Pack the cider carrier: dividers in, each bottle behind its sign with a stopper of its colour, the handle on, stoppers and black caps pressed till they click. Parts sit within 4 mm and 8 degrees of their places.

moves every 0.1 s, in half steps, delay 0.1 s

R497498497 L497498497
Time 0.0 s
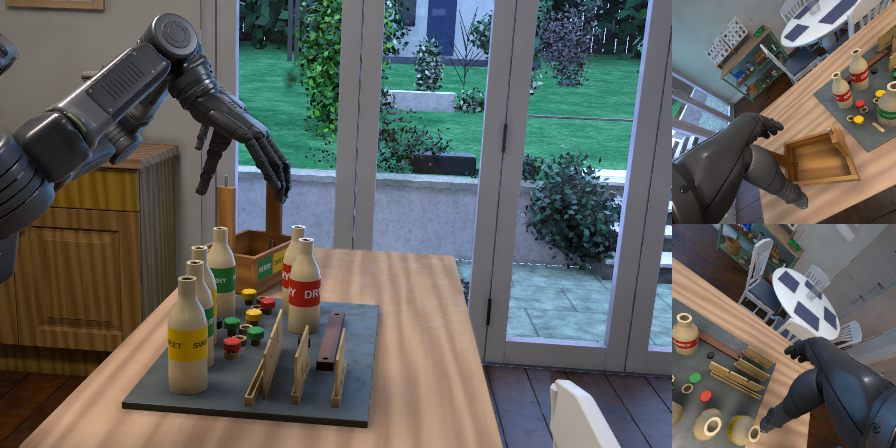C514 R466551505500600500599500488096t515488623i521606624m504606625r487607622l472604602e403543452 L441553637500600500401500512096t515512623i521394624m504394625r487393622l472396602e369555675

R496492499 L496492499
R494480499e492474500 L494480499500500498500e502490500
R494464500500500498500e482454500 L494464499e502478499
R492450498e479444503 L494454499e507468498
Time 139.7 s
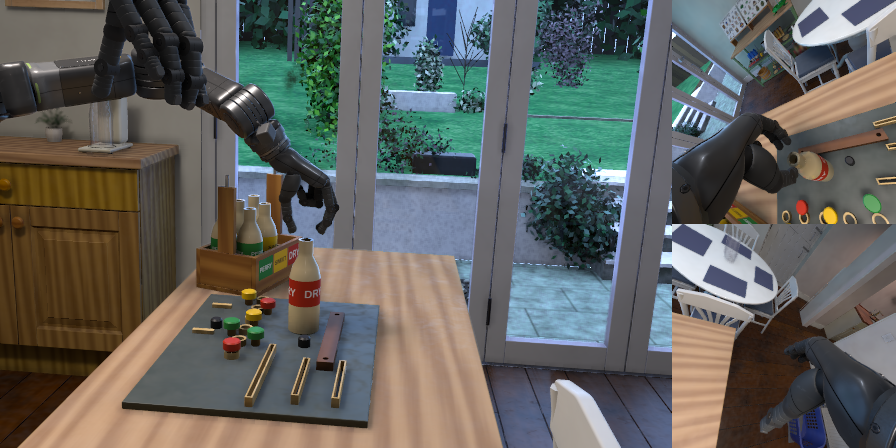C514 R456512416500600500585500447096t515488623i521606624m504606625r487607622l472604602e369499404 L488576558500600500403500478035t515478624i524429625m506428625r490459566l479461559e411513611

L497498501
hold
L497498501
L497508501498500499500
L498520499
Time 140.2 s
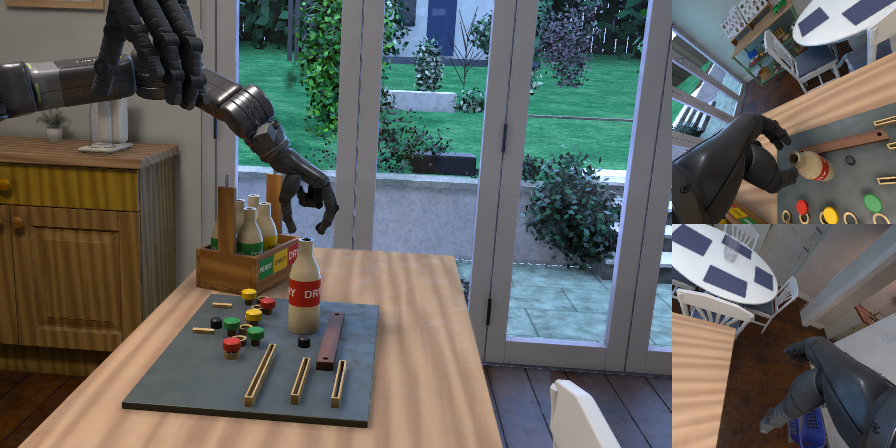C514 R456512416500600500585500447096t515488623i521606624m504606625r487607622l472604602e369499404 L488576559500600500403500477035t515478624i524429625m506428625r490459566l479461559e411513611

L498526499
L498524499t500498500i499503500m500503500
L497522501t500496500i499505500m500505500
L497520501i500505500
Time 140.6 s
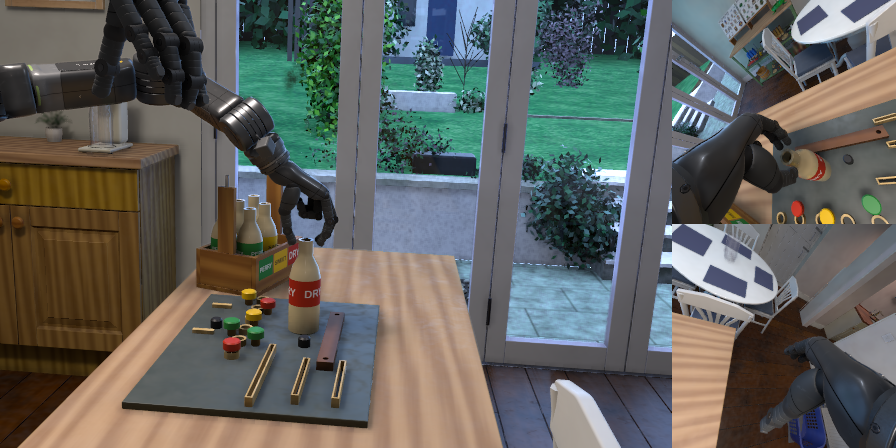C514 R456512416500600500585500447096t515488623i521606624m504606625r487607622l472604602e369499404 L488582558500600500403500478033t515477624i524430625m506429625r490459566l479461559e411516611

Lt500496500i500505500m500505500
L498502499t499497500i500505500m500505500
Lt499497500i500505500m500505500
Lt500496500i500506500m500505500
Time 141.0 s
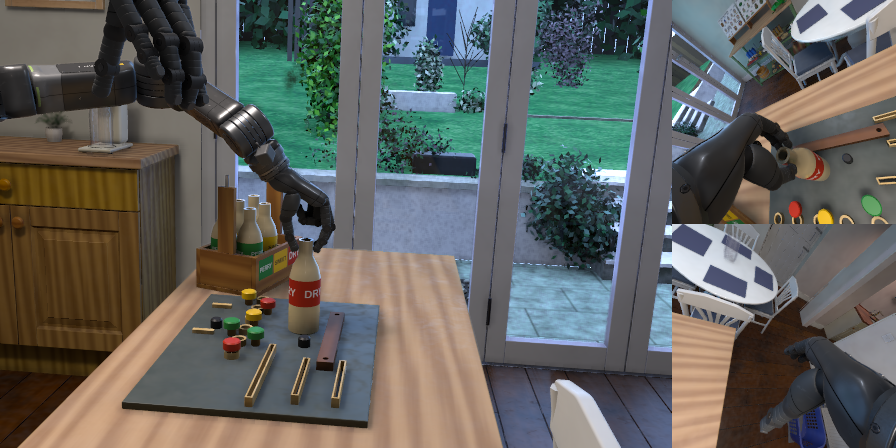C514 R456512416500600500585500447096t515488623i521606624m504606625r487607622l472604602e369499404 L488584558500600500403500477023t515473624i524436626m506436625r490459566l479461559e411517611

L497498501i500502499m500502499
Lt501487497i499505498m500505498r500500498l500500498
Lt502478493i498509497m500509496r500500497
Lt503476491i498511496m499511495l501500497
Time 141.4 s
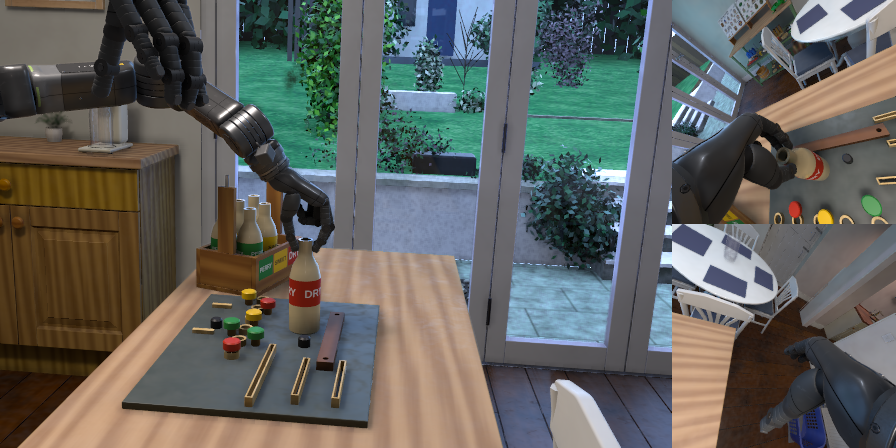C514 R456512416500600500585500447096t515488623i521606624m504606625r487607622l472604602e369499404 L488584558500600500403500478019t515472624i524438625m506437625r490459565l478461558e411517611

Lt502476492i498513496m499513495r500500497
Lt502477492r500500497l501499498
L497492501t501482495i498511497m500511496l501499498
L497470501t501484495i498508497m500509496r500500497l500500498
